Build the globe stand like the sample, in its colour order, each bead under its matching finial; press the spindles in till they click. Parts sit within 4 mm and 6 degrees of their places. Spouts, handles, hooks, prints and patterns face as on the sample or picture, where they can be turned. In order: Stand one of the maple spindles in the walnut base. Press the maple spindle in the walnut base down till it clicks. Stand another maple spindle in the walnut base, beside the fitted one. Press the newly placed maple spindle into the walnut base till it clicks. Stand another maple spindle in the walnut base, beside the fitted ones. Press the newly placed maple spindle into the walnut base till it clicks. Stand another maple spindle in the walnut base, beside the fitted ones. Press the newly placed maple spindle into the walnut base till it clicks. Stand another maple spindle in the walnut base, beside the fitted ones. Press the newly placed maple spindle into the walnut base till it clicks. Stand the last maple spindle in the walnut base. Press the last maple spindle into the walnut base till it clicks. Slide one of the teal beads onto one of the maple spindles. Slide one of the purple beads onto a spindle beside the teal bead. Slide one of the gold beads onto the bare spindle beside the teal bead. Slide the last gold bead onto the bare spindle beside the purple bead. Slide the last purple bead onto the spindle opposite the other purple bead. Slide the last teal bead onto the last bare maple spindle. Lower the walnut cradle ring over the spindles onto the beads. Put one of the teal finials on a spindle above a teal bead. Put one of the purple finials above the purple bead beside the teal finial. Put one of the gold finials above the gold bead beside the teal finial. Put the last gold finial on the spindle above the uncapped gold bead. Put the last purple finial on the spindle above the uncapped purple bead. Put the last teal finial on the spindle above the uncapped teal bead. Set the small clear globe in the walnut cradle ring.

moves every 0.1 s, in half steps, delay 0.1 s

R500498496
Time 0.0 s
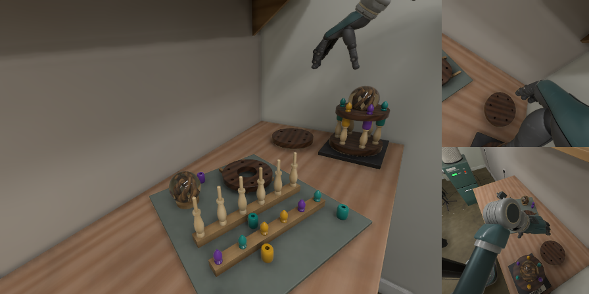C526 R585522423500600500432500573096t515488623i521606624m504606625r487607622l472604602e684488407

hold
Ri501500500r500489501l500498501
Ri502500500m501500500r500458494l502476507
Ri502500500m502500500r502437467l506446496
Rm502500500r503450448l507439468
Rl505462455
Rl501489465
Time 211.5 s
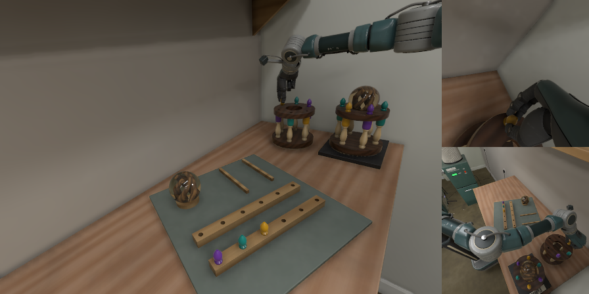C526 R561559477501600501509499600009t515532624i523556626m505556625r490543556l478542551e619503393

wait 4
R502508496
R502512496
R502516496
R502518496
R502518496
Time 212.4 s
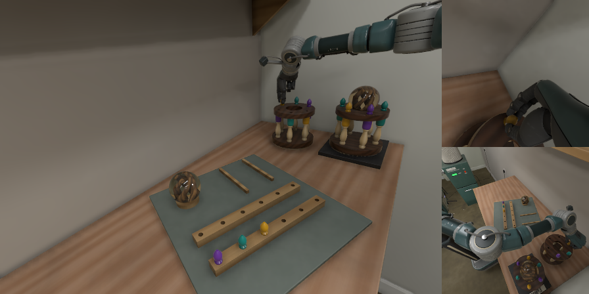C526 R561560477501600501509499600009t515532624i523556626m505556625r490543556l478542551e618503393

R503520495
R502520496
hold
hold
hold
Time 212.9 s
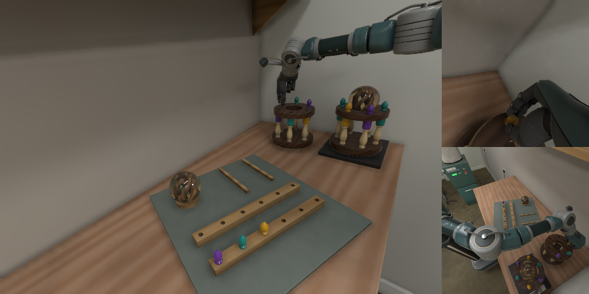C526 R561561477501600501509499600009t515532624i523556625m505556625r490543556l478542551e617504393

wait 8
R502516496t502514496i499493498m500494498
R502512496t500504499i500498499m500498499
R500508496t500499500i500501500m500501500
R500500496t500499500i500502500m500502500
R501478494t500499500i499502500m500502500
R502454492t500499500i500503500m500503500
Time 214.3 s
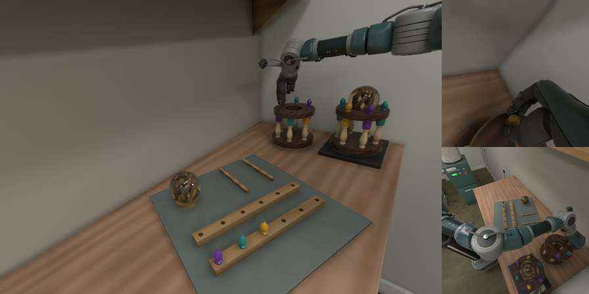C526 R561562477501600500509499600014t514529624i523557625m505557625r490543556l478542551e617504393

R499432484t500495500i500508500m500508500r500499502l500499501
R494424475t501490500i500514500m500513501r500498504l500498505
R487440457500492500500i500513500m501513501r500499503l500499504
R481468441500482500500t501496500r500499506l501498504e536482499
R478496424500472500500l501499504
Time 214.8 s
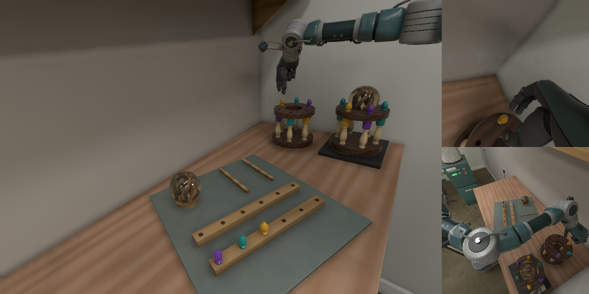C526 R559547471501600501505499600037t515520624i523571625m506571626r490541559l478540554e622499393

R474512413500466500500t500501500r500499504l501500504
R469524400498464499500r500500502
R465528394497464501500r500500502l500500502
R464528391497464501500r500500502
R464528391499464502500
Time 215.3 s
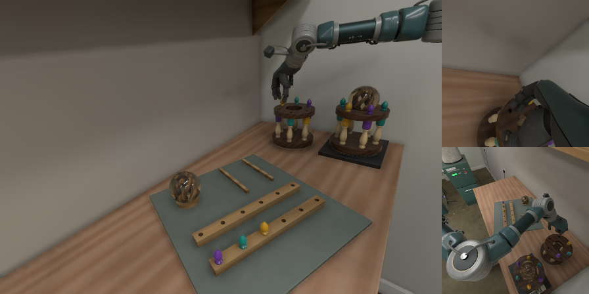C526 R552552448501600501476499597038t515520624i523573625m506573626r490540565l479539559e634498391

R464528391500464500500
R467530390498464499500
R466528392498464499500
R466528392498464499500
R464526391499464502500
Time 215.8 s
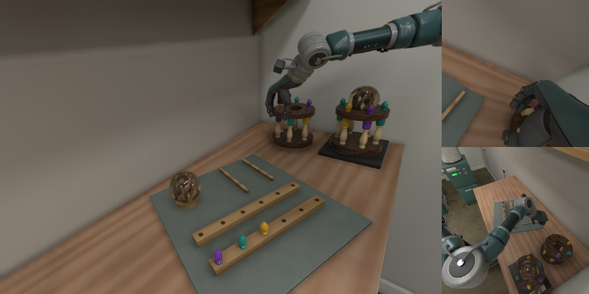C526 R543559422501600501448499585038t515520624i523573625m506573626r490540566l479539560e639501390

R464528391499466502500
R464528391499466502500e483506503
R464528391498464499500
R464528391498464499500
R467530390500464500500
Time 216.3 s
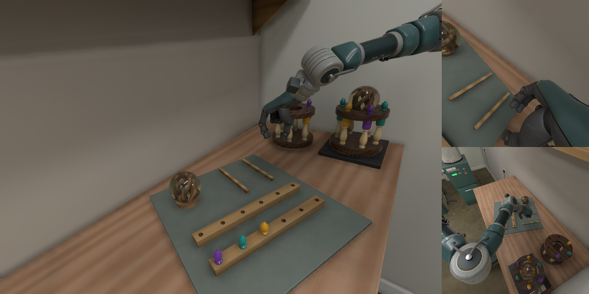C526 R535566395500600501424500565038t515520624i523573625m506573626r490540566l479539560e635503391

R467528390500464500500
R467528390500464500500
R464528391500466500500
R464528391498466499500e444520503
R464528391497464501500e438516500
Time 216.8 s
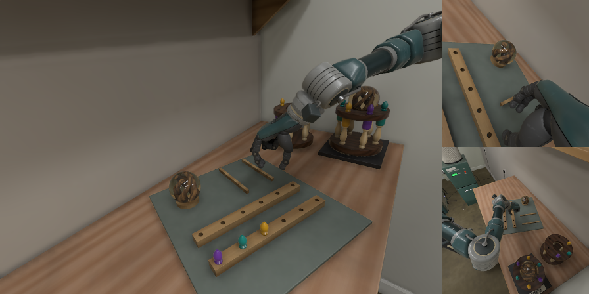C526 R526573368500600501408500539038t515520624i523573625m506573626r490540566l479539560e625508392

R465528394499464502500e438524496
R467526395499466502500e437526493
R469524400500468500500
R475520416500474500500
R480516438500480500500
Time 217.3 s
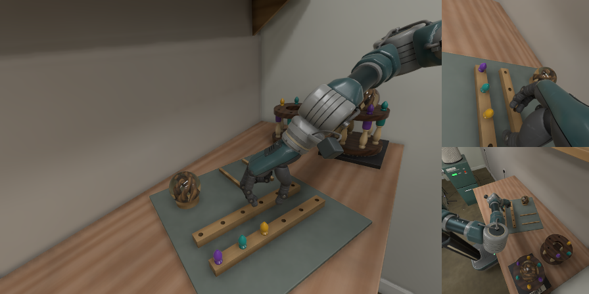C526 R518580343500600500401500511038t515520624i523573625m506573626r490540566l479539560e608514390

R489508466
R498504486500496500500
hold
hold
hold
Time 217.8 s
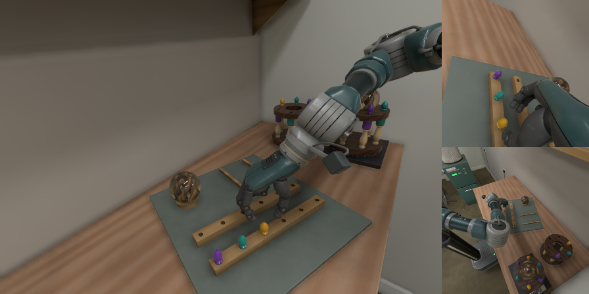C526 R516582337500600501400500504038t515520624i523573625m506573626r490540566l479539560e602516389

hold
hold
R500500500
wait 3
R501518498t500505500i500495500m500494500
R500536500
R501546498t500505500i500495500m500494500
